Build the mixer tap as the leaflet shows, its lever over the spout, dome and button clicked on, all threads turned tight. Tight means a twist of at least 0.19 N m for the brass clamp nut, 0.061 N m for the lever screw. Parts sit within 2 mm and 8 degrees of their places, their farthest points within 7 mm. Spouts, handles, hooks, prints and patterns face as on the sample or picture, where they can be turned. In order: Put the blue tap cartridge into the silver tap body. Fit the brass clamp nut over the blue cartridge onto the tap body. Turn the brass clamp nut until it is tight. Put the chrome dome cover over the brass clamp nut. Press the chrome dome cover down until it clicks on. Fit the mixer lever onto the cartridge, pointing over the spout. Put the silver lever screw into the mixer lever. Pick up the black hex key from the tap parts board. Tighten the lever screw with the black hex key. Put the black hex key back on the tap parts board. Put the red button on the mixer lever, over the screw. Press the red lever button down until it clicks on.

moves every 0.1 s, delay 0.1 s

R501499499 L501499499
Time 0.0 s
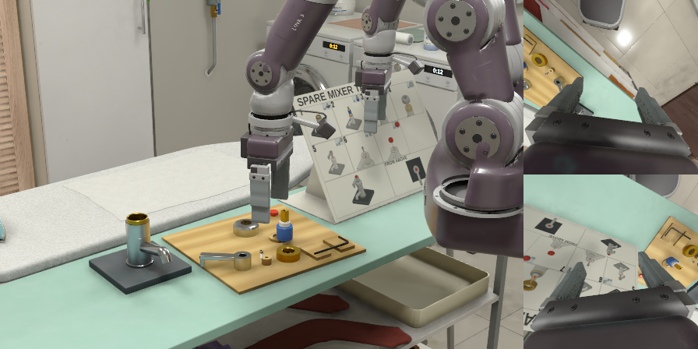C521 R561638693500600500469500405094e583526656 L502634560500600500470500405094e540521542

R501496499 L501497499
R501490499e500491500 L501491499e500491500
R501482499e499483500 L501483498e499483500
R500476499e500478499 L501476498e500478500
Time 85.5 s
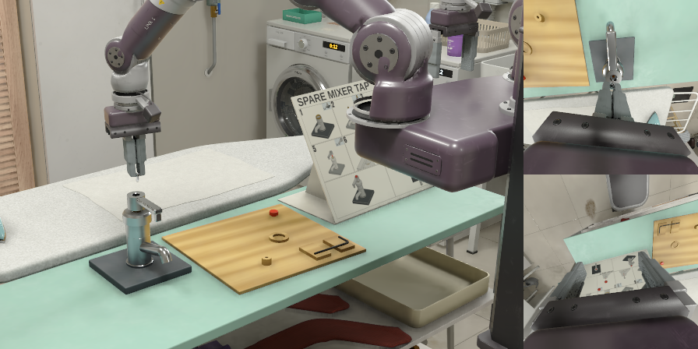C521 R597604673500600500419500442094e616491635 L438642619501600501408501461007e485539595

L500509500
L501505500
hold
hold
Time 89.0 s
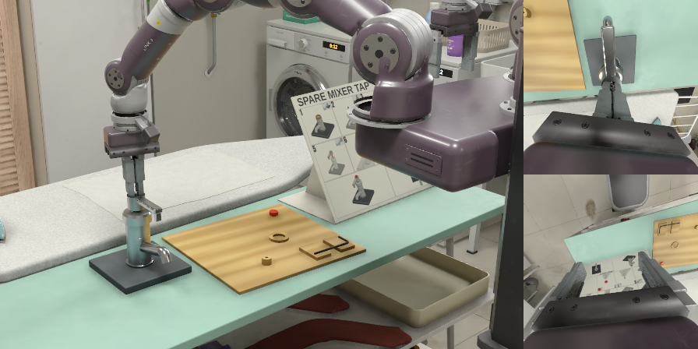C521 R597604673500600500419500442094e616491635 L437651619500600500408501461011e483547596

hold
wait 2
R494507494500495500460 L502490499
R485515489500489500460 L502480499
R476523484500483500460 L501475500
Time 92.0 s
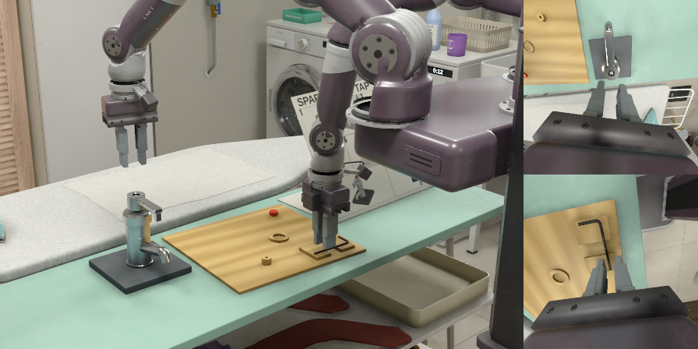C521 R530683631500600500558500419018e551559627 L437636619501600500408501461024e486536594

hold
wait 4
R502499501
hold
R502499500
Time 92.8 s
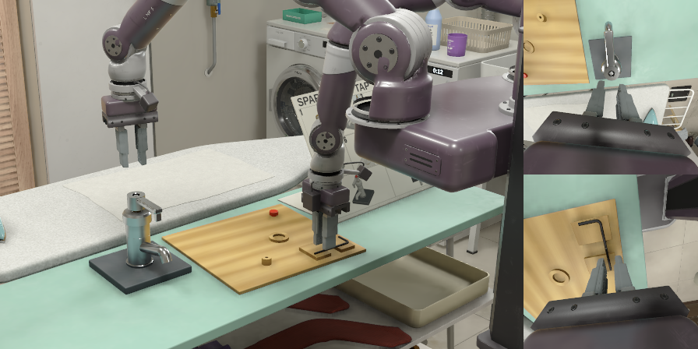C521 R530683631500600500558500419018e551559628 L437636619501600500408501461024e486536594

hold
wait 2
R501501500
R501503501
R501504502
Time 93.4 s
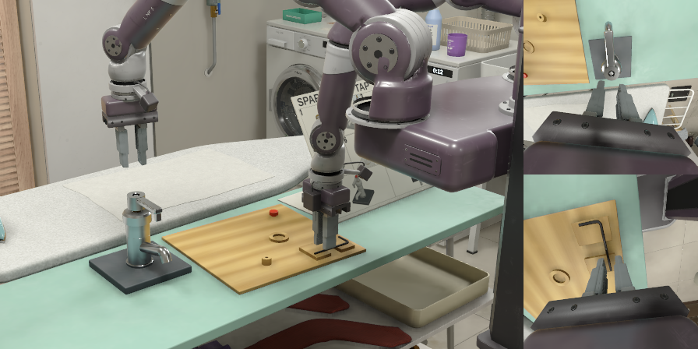C521 R530683631500600500558500419018e551559628 L437636619501600500408501461024e486536594

R500504502
R501504501
R501504500
R501503500
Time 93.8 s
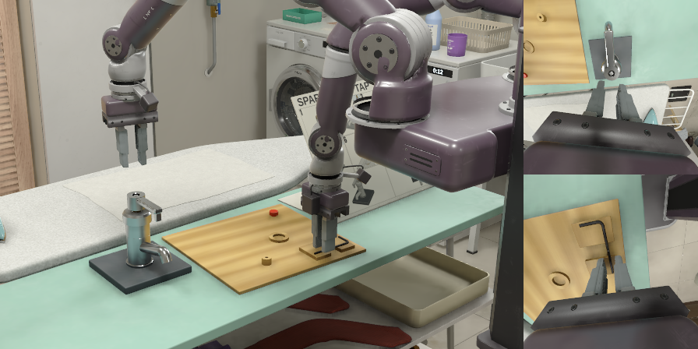C521 R530685632500600500558500419018e550562628 L437636619501600500408501461024e486536594

R501503500
R502503500
R502502499
R502502499
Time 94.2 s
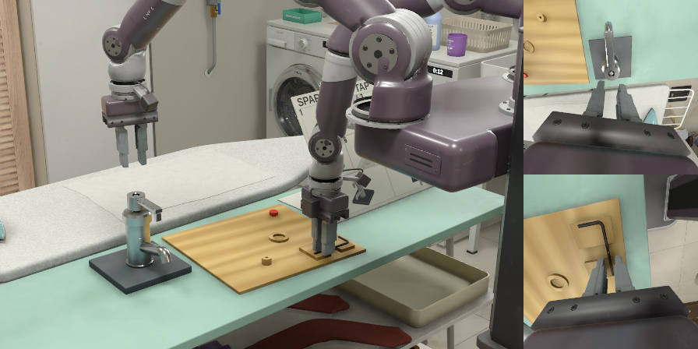C521 R530687632500600500558500419017e550563628 L437636619501600500408501461024e486536594

R501499500
hold
hold
hold
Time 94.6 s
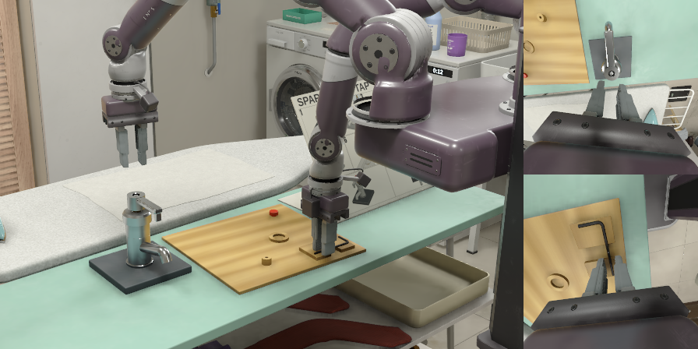C521 R529687632500600500558500419018e550563628 L437636619501600500408501461024e486536594

hold
hold
R502499499500501500482
hold
hold
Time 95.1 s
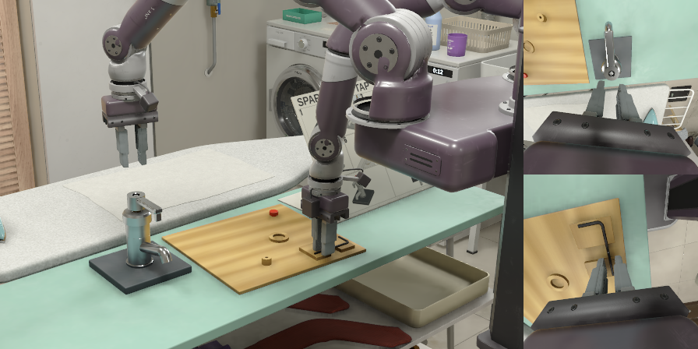C521 R530687632500600500557500418004e550563628 L437636619501600500408501461024e486536594

hold
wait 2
R501488500 L507498501501500499497
R501477501 L512497503503499498500
R500474503499501501500 L517496505504499497500
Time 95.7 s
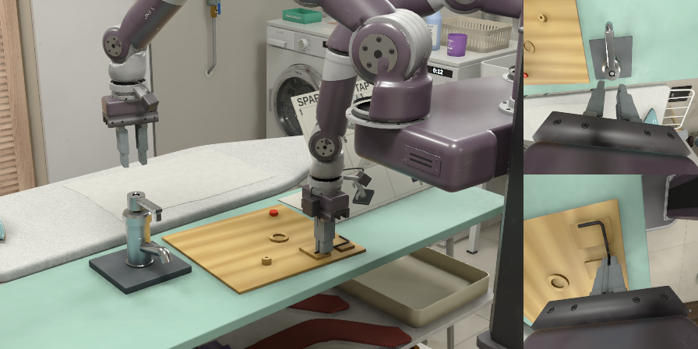C521 R529683632500600500557500418003e551558628 L438636620502600501408502461021e487535594

R499476505499505502500 L521496506505499496500
R498480505498516504500 L525495507506499496500
R497485505496526506500 L528495508507499495500
R497488506494530507500 L530494509507499494500
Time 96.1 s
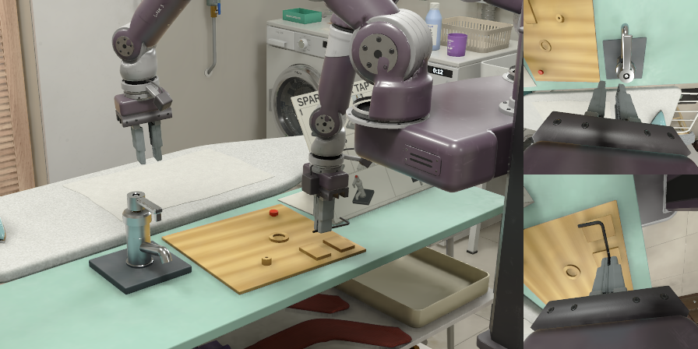C521 R529675634496600499547500412003e553551630 L446635622506599508409509460021e489531593

R496489507493530507500 L531494510507498493500
R496489508493530507500 L531494510508498494500
R496489508492531506500 L531494509508499494500
R496490508490531506500 L530493509508499493500
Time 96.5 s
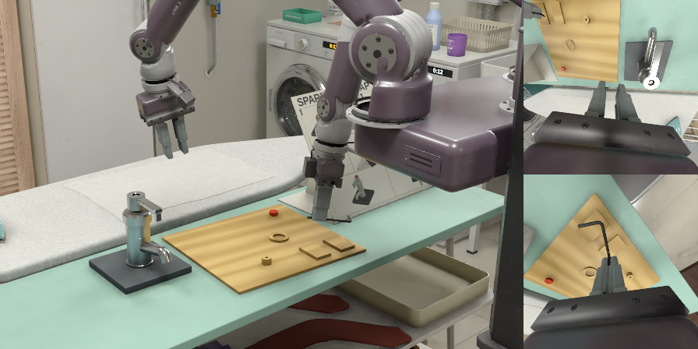C521 R526669637483598493498492400003e563548635 L460633627515597521412522459021e494526592

R496490508489530506500 L530494509507499493500
R496489508488529505500 L531494509507499494500
R496489508488529505500 L531494509508498494500
R496489508487529504500 L531494509508498493500
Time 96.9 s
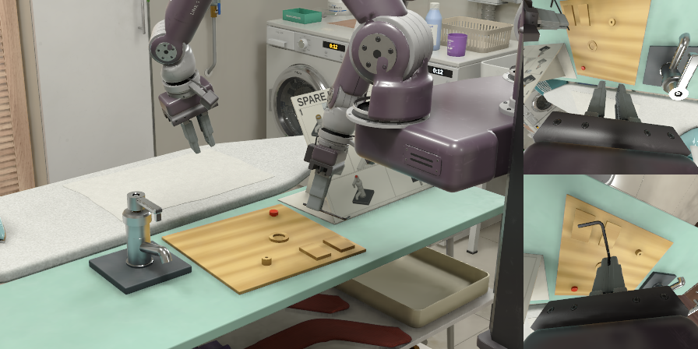C521 R524666640472595487461477411003e569548637 L471631631522593530414533460021e497523592

R496489508486529504500 L531493509507499493500
R496489508485528504500 L531493509507499493500
R497490508484527503500 L530493510508499493500
R496489509483527502500 L530494509508499493500
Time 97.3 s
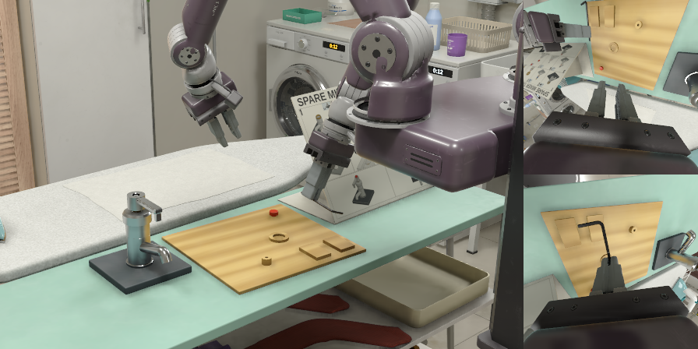C521 R522661644460590483430458442003e575548640 L484628635530587540419545462021e501521591

R495489509482527502500 L530494509507499493500
R496489508481526502500 L528496509507499494500
R497489508480526502500 L526498510507499494500
R496488508480525502500 L523501510505499495500
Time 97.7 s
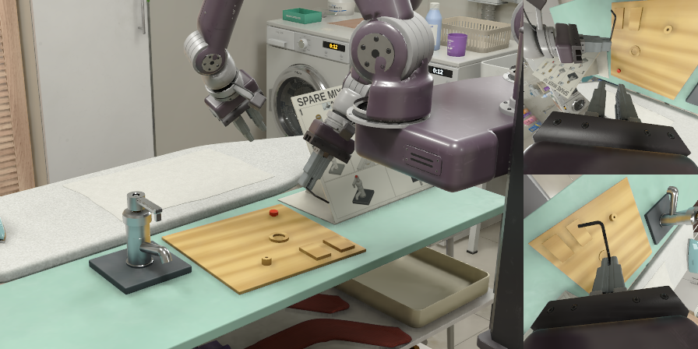C521 R520657648449583478417446488003e577547645 L496627639537579549425557466021e504521591

R496488508479524501500 L519504510503499497500
R496488508478523500500 L516507509
R496489508477523500500 L513509509
R496488508477522500500 L510509507
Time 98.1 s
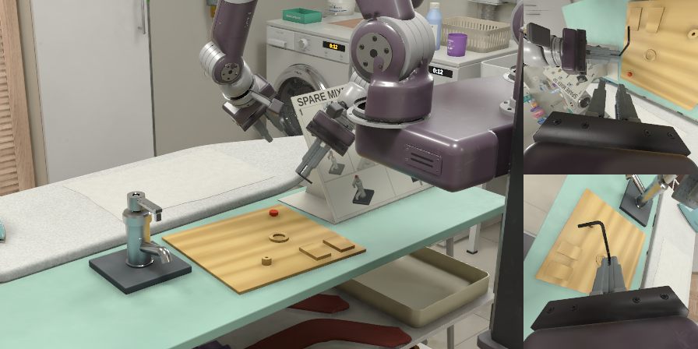C521 R517651652438573473424450542003e578546651 L505629644540574554428562468021e506524595

R497488508477520500500 L508508506
R498491506481516500500 L506506505
R499494504486512500500 L504504503
R499495502491507500500 L503502501
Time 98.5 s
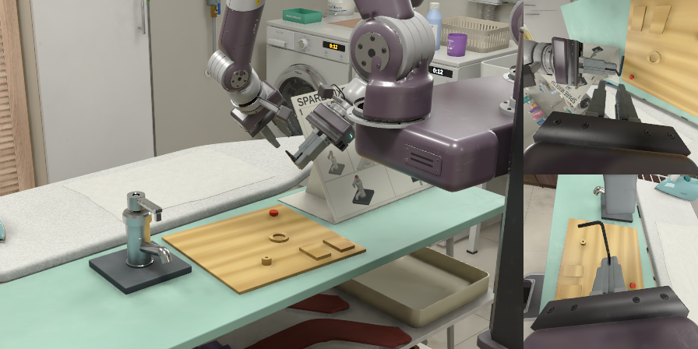C521 R516647655430565470438467572003e578547655 L508633647540574554428562468021e507527597

R500497500495503500500 L503501501
L502501501
R501499500500501500500
L501500500
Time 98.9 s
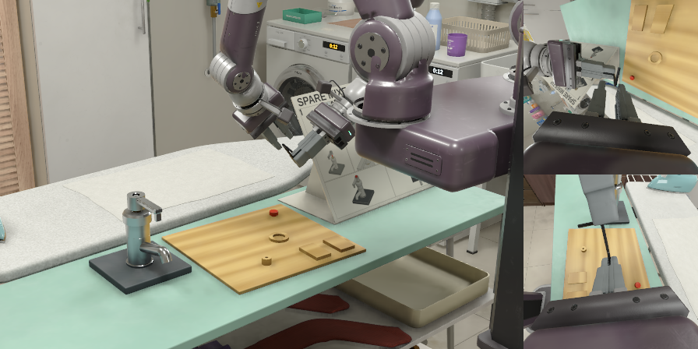C521 R515646656428562469443475578003e579547656 L509634648540574554428562468021e507527598

hold
hold
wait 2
L504505501
L507510502
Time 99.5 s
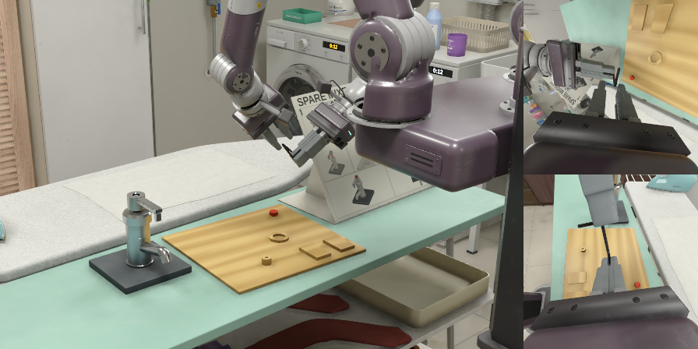C521 R515646656428562469444474579003e579547656 L509634648540574554428562468021e507528598

L506510501
L504507500
L503503500
L503501500
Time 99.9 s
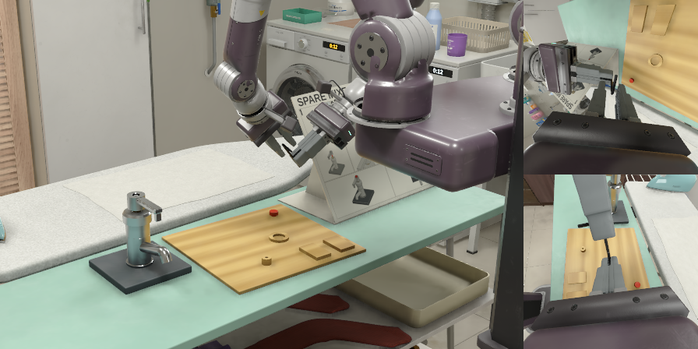C521 R515646656428562469444474579003e579547656 L511638648541574554428562468021e507531600

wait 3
L501499499500500500479
hold
hold
L501499500
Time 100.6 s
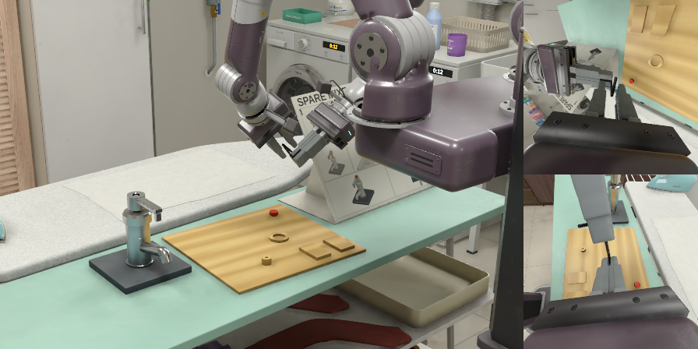C521 R515646656428562469444474579003e579547656 L511639648541574554428562468021e507531600

hold
hold
hold
hold
R501499499500500500537
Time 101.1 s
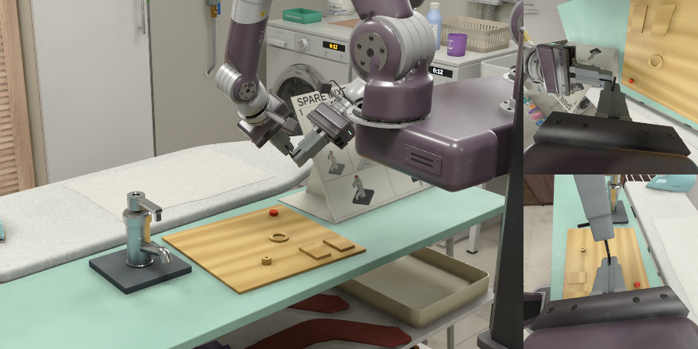C521 R515646656428562469444474579003e579547656 L511639649540574554428562468004e507531600

hold
hold
hold
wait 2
L492496492
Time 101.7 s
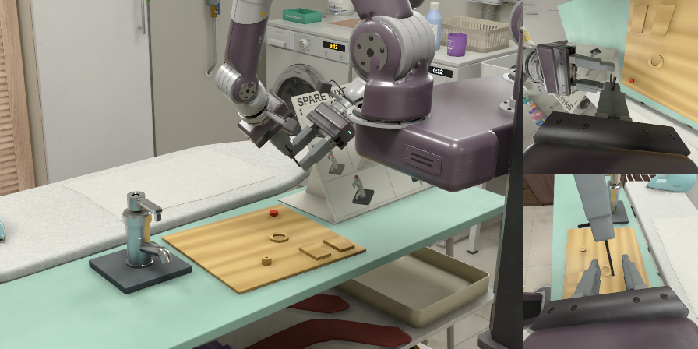C521 R515646656428562469444475579040e579547656 L511639649541574554428562468003e507531600

L482494485
L477494483496494497500
L477495484490488494500
L478495488485482491500
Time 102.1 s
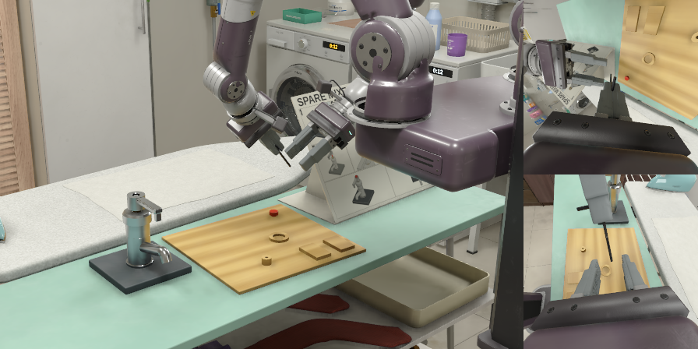C521 R515646656428562469444475579040e579547656 L505637644540574554431563465003e503530596

R501499500 L478495490482477489500
L478496491481474489500
L478496491482473489500
L479496491483472490500
